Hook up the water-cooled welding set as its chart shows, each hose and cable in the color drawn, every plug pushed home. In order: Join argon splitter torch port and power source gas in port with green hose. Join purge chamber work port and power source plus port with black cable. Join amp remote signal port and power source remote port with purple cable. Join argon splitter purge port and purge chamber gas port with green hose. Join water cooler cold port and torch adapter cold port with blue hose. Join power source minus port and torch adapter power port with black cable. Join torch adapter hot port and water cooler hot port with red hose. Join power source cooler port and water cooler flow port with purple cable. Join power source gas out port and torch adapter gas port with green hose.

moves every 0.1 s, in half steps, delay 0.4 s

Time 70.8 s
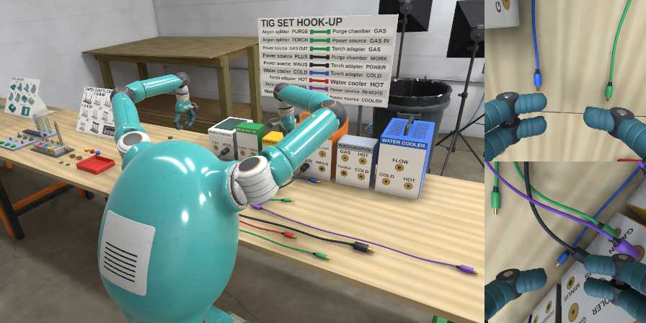C526 R537649570514599502492499600032t500475629i512524630m488524630e559592500 L414647644490599506450500414031t500525629i512476631m488476630e371590585

R512492482499536502500
R512494482499536502500e504490488
R511494480499536502500
R510494482500534500500
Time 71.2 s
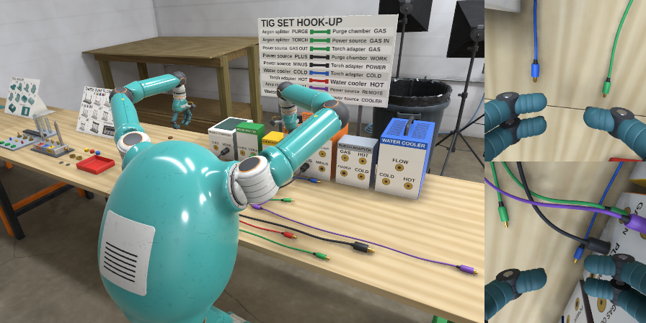C526 R539648567513599498520499598032t500475629i512524630m488524630e560592498 L412646645490599506454500411031t500525629i512476631m488476630e370591585

R506496489500520500500
hold
hold
R500500500500500500500
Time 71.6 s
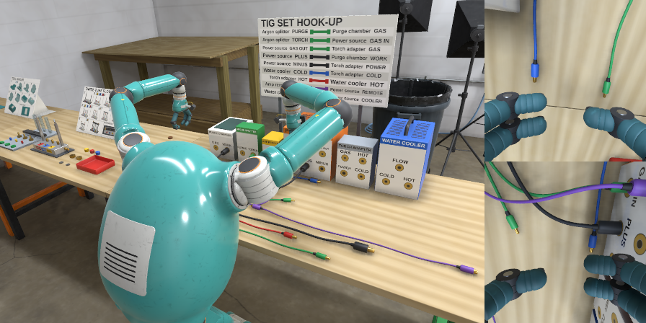C526 R542647562511599494546500589032t500475629i512524630m488524630e561590496 L412646645489599506454500411031t500525629i512476631m488476630e370591585

hold
B499500500
B491502500
B476504500
B461506500
B451508500
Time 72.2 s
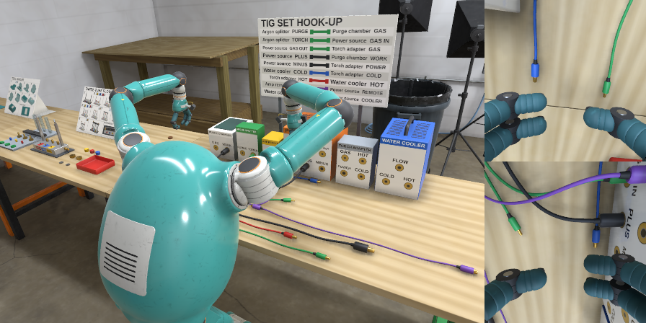C526 R542646561511599494551500586032t500475629i512524630m488524630e562590495 L412646645490599506454500411031t500525629i512476631m488476630e370591585

B450509500
B457507500
B471505500
B488502500
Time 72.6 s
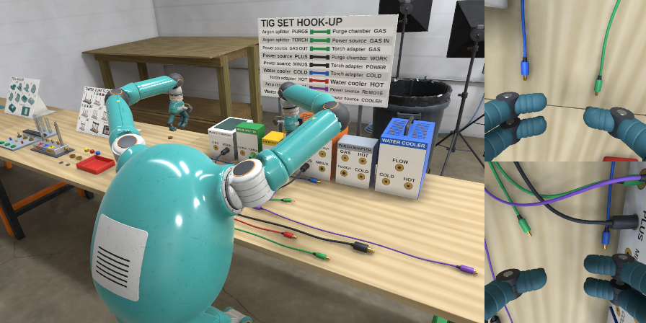C526 R537647555511599493551500586032t500475629i512524630m488524630e556590488 L406647639489599505454500411031t500525629i512476631m488476630e364591578

hold
L505504507499500502500
hold
hold
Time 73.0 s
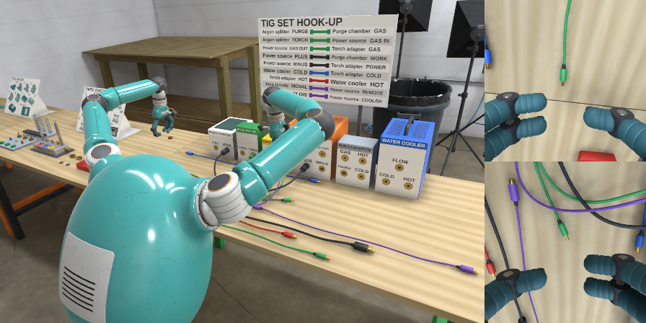C526 R523646540511599494551499586032t500475629i512524630m488524630e543590474 L392646623490599506454501411031t500525629i512476631m488476630e351591564

hold
hold
hold
R503526497500488500500 L497522503
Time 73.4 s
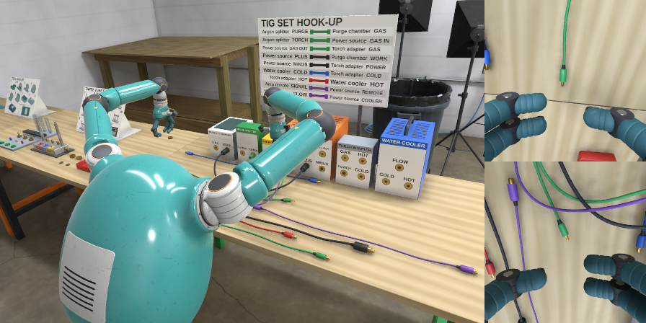C526 R524647541511599494551500586032t500475629i512524630m488524630e543590474 L393646624489599506454500411031t500525629i512476631m488476630e352591564

R505550494500474500500 L492546507
R508566493500466500500 L488570511
R509570495500464500500 L487582513
R508574493500468500500 L487590513
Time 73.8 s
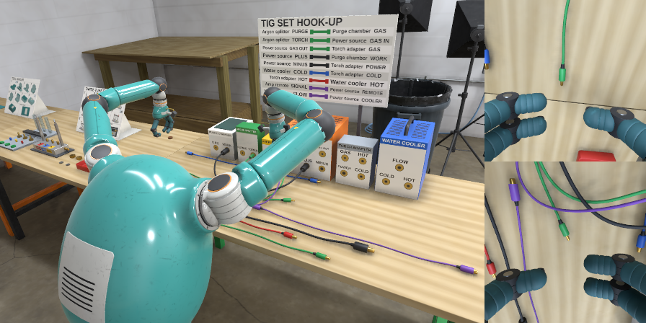C526 R524646541511599494551500586032t500475629i512524630m488524630e543590474 L393646624489599506454500411031t500525629i512476631m488476630e352591564

R504574495500474500500e510528498 L487590513e505524509
R503578497500484500500 L486590511
R501582498 L487588513500502500500
R502582501 L491580508
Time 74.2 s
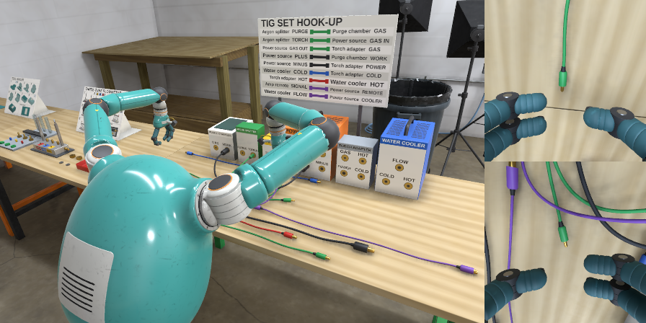C526 R525659539512599496530500595032t500475629i512524630m488524630e547596472 L391660626489599505454500411031t500525629i512476631m488476630e351596565

R500578503 L496568505
R500564500 L499552502
R501548498 L500538500
R500524500e497506507 L500520500
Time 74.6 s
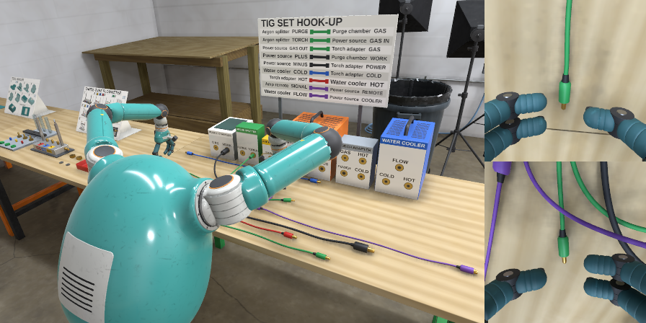C526 R526676538512599497517500598032t500475629i512524630m488524630e548604472 L388679629489599505453499412031t500525629i512476631m488476630e352602567

hold
hold
R500500500
R500502500t500504500i500496500m500496500 Lt500496500i500504500m500504500
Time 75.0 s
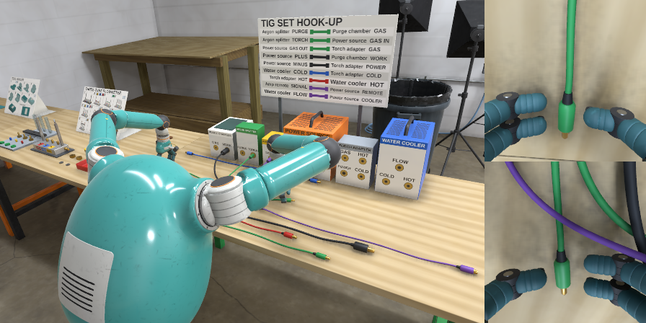C526 R526690538512599498518500598032t500475629i512524630m488524630e548611474 L387691629489599505453499412031t500525629i512476631m488476630e354607569

R498506499t500505500i500495500m500495500 L500502500i500505500
R497508497m500495500 L498506499t500496500i500505500m500505500
R497506497t500503500i500495500m500495500 Lt500497500i500505500m500505500
Rt500502500i500495500m500495500 Li500505500m500504500
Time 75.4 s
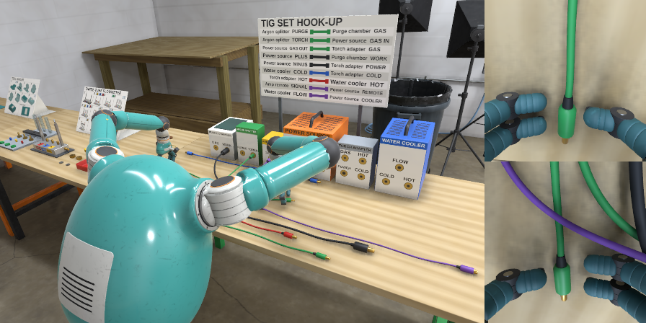C526 R526691538512599498518500598032t500475629i512524630m488524630e548611474 L387692629489599506453500412031t500525629i512476631m488476630e354608569

Rt500502500i500495500m500495500 Lt500497500m500504501
Rt500503500i500495500m500495500 Lt500497500i500504501m500504501
Rt500504500i500495500m500495500 Lt500496500i500504501m500505500
Rt500504500i500495500m500495500 Lt500496500i500504501m500505500
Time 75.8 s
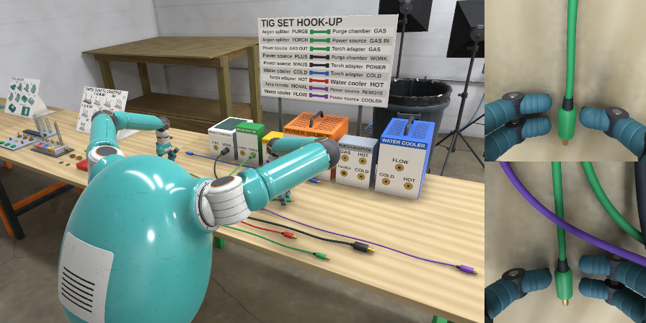C526 R526692538512599498518500598022t500480630i512519630m488519630e548611474 L387692629489599506453500412022t500520630i512481630m488481630e354608569

Rt500504500i500495500m500495500 Lt500496500i500504501m500506500
Rt500499500i500495500m500501500 Lt500501500i500504501m500500499
Ri500495500 Li500504500m500500499
R500502500t500504497i500498498m500496498 Lt500494496i500504498m500506496
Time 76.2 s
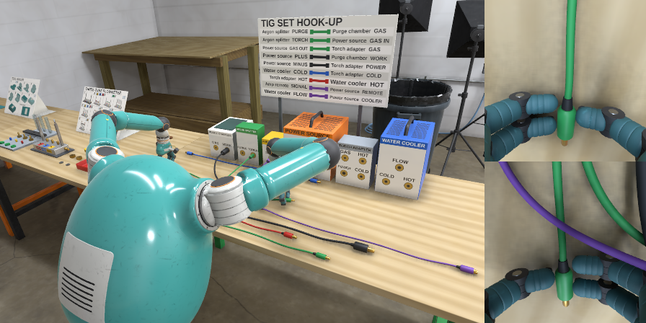C526 R525692538512599498518500598013t500483630i512513630m488513631e548612474 L387692629489599506453500412014t500517630i512486630m488486631e354608569

Rt500512493i500494495m500490495 Lt500486492i500507495m500512494
Rt500518489i500489492m500485492 Lt500481488i500511493m500515492
Rt500518489i500488492m500485492 Li500512493m500515492
hold
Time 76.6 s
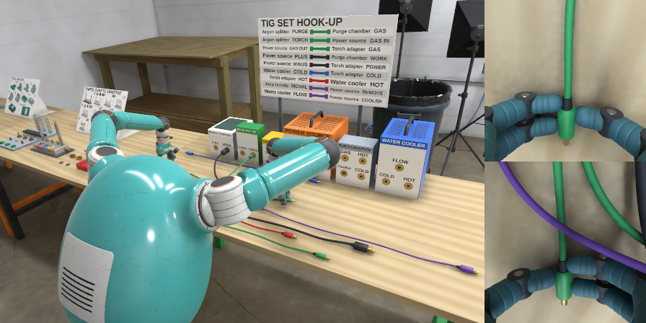C526 R525692538512599498518500598010t500483630i512509631m488512631e548611474 L387692629489599506453500412011t500517630i512490630m488487631e354608569

R500496500i500487492 L500496500t500484490
R500480500m500484491 L501472496
R497456500t500518488 L500444490e483468489
R494430498 L490426468
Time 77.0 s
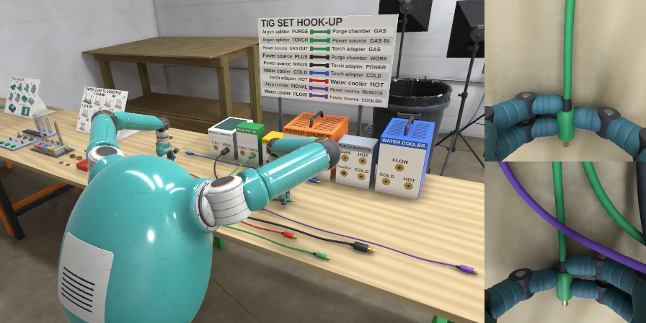C526 R525692538512599498518500598007t500485629i512508630m488511630e548612474 L387693629489599506453500412007t500514628i512491629m488489630e354608569

R493414497 L473422447
R489414491 L460432432
R486412486 L454434427
R475428467 L451440421
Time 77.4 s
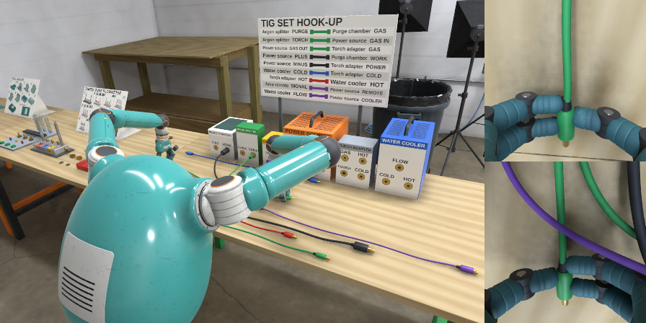C526 R525688538512599498518500598007t500486630i512508630m488511631e548609474 L387687628489599506453500412007t500514629i512491629m488489630e352605568

R464444445 L449440420
R457458432 L451440421
R456466428e508470465 L452440422e436508433
R454470427e505470465 L455442422e441516434
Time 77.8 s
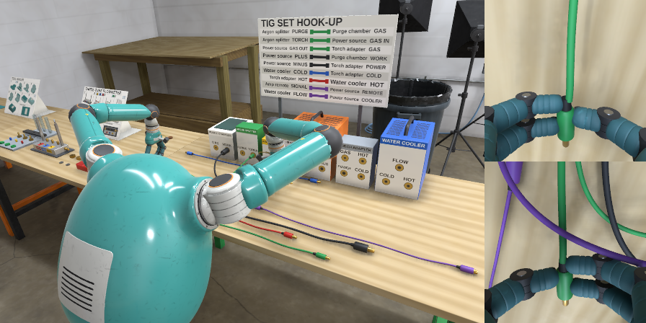C526 R523669536512599498518500598007t500486630i512508630m488511631e548600471 L380671615489599506453500412007t500514629i512491629m488489630e337597558

R454470427 L462442423
R453466428 L485450436500510500500
R454470429 L511466452499522502500
R454470445497498500500 L533474465497530500500
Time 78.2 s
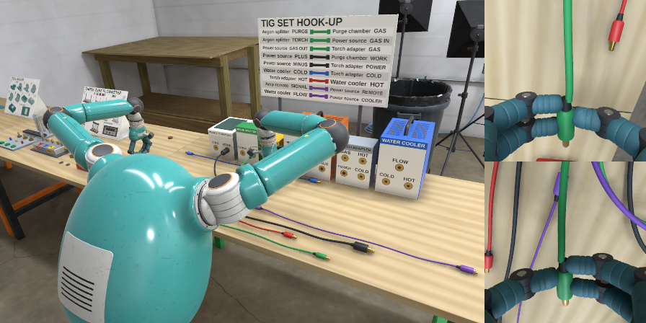C526 R514659523513599498518499598007t500486630i512508630m488511631e550594463 L369659598489599506453501412007t500514629i512491629m488489630e321596544

R458470463497496500500 L547478471497534500500
R463474485499486502500 L553480476499536502500
R470478502499474502500e487484516 L559482475500538500500
R473482514499468502500e485486521 L561482475498538499500
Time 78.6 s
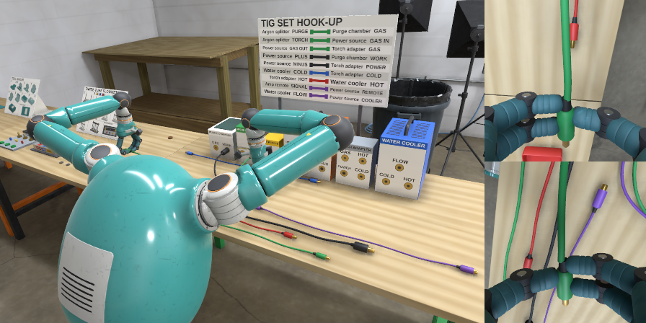C526 R504652507513599499518499598007t500486630i512508630m488511631e551589456 L366648584489599508446501416007t500514629i512490629m488489630e314599534

R472480521500468500500 L560482477498538499500
R473480527500470500500 L559484478500536500500
R473478530500468500500 L560482477500538500500
R473480530500468500500 L561482475498538499500
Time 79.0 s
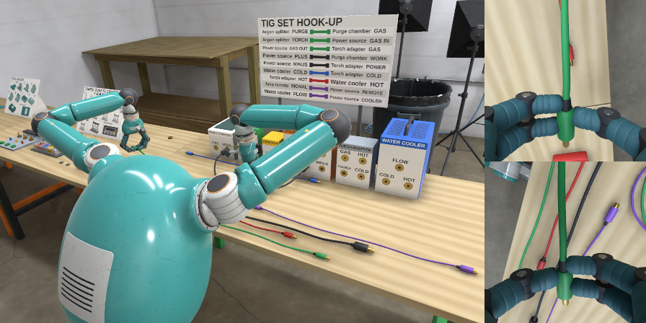C526 R496647503513599499507500600007t500486630i512508630m488511631e549585458 L377644578491599510426500433007t500514629i512490629m488489630e317596538

R472480531500468500500 L561482475498538499500
R472478531502468501500 L559482475500538500500
R472478531502468501500 L559482475500536500500
R475480531500468500500 L560482477500536500500e542474524
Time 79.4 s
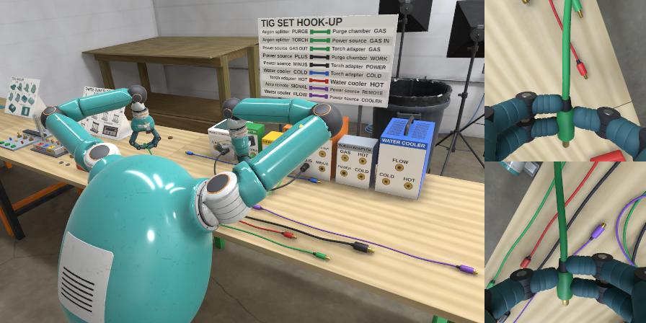C526 R491642508513599502483500599007t500486630i512508630m488511631e545583465 L390640573494599512410500457007t500514629i512490629m488489630e323593545

R474480533500468500500 L560482477498538499500
R472478531500470500500 L560482477498538499500
R473478530500470500500 L559482475498538499500
R473478530503468500500 L560482477500538500500
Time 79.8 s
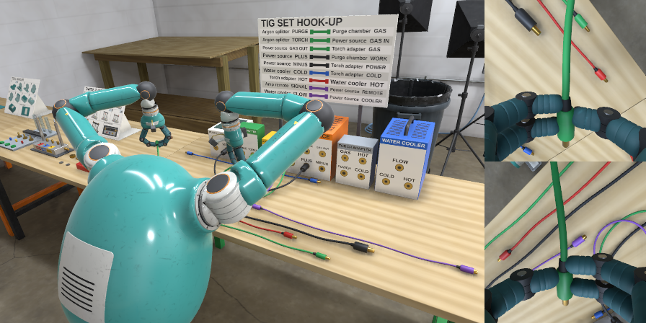C526 R484638515511599505460500592007t500486630i512508630m488511631e541582471 L403636568497599513401500484007t500514629i512491629m488489630e332590551

R472480531503468500500e476490520 L560482477500538500500
R472480531500468500500 L559482475500536500500
R473480530500468500500 L559482475500536500500e552478512
R474480528500470500500 L556484479498536499500
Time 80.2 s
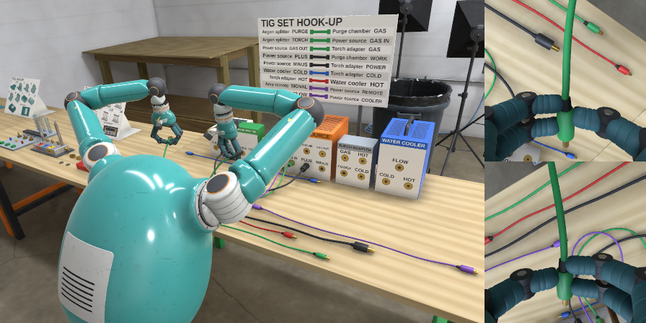C526 R479633522510599507440501580007t500486630i512508630m488511631e536581478 L416632562501599512401500512007t500514629i512491629m488489630e342585556

R477482525500474500500 L549486481498532499500
R486488517500484500500 L530492488501518498500
R495496506
hold
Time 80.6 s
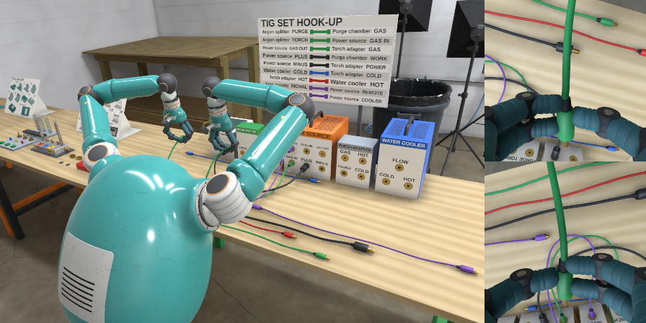C526 R473629529508599510422500563007t500486630i512508630m488511631e530580483 L429628557504599512408499539007t500514629i512491629m488489630e354580560

hold
hold
hold
hold
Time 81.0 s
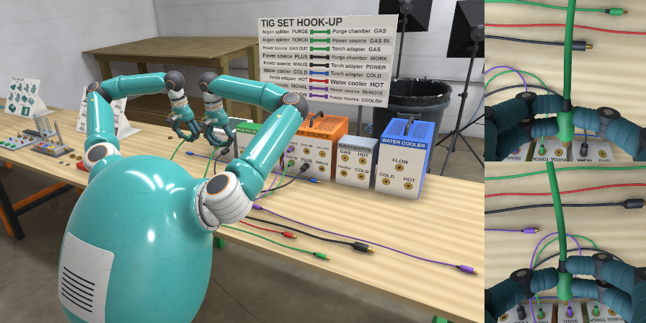C526 R470626533507599510415501553007t500486630i512508630m488511631e527580486 L437627554507599511415500552007t500514629i512491629m488489630e360579561

hold
hold
B501501500
L500498500 B505504500
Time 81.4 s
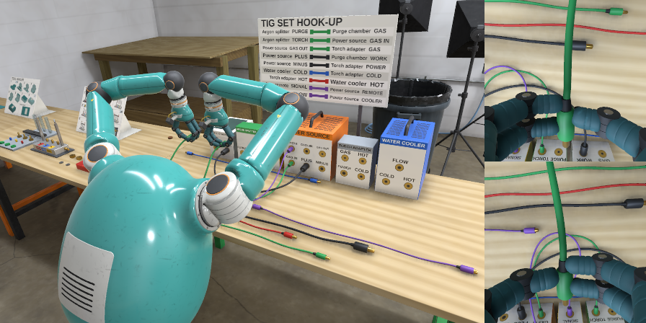C526 R469626532507599510415500553007t500486630i512508630m488511631e527580485 L436627555507599511415500552007t500514629i512491629m488489630e360579561

B511510500
B518517500
B524523500
B529528499
B533531499
B536534499
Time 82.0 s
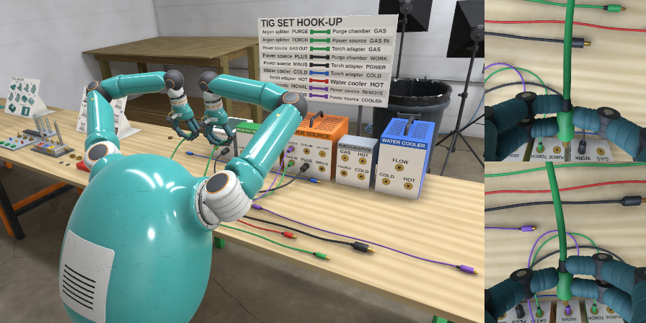C526 R469626536507599511415500553007t500486630i512508630m488511631e527580488 L436626558507599512415500552007t500514629i512491629m488489630e359579564

B537535500
B536534500
B534532499
B531530499
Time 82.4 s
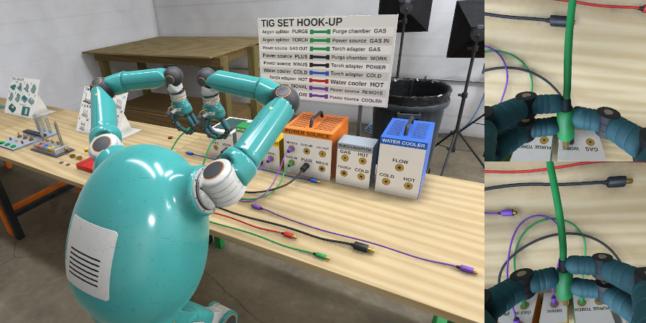C526 R465626554507599511415500553007t500486630i512508630m488511631e523580504 L432626576507599511415500552007t500514629i512491629m488489630e356579580

B527526500
B522521500
B516515500
B509509500
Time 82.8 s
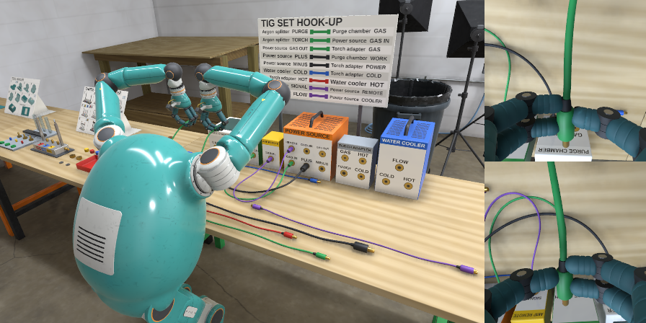C526 R461626575507599510415500553007t500486630i512508630m488511631e519580525 L428627597507599511415500553007t500514629i512491629m488489630e352579601

hold
hold
hold
hold
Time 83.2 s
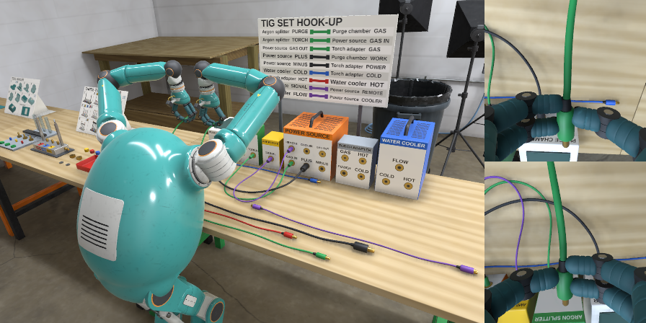C526 R459627587507599510415501553007t500486630i512508630m488511631e516580539 L426627609507599511415500553007t500514629i512491629m488489630e349579615

hold
hold
hold
hold
